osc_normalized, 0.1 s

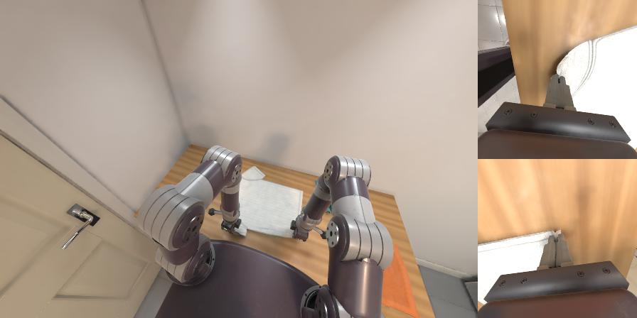R 343 -155 825, -5 0 -100, -100 -1 5, 5. L 261 156 852, -2 1 -100, 100 -9 -2, 2. Base. Head 20 48. Camera 17 27 1666, 63 23 -74, 34 -94 0

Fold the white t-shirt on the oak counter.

[0.019, -0.009, 0.021, -0.014, 0.022, 0.000, 0.85, 0.058, -0.001, 0.068, 0.001, 0.009, 0.019, 1.00, 0.000, 0.000, 0.000, 0.000, 0.000]
